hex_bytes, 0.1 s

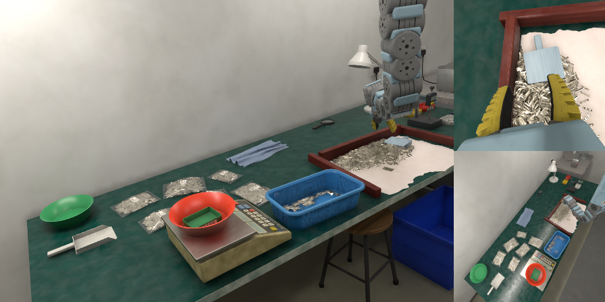R 704 654 1654, 36 87 35, 70 0 -72, 66. Base. Camera 1503, -5 37 93, 99 13 0

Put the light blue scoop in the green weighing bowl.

8D38808747E67F88306F4800800800
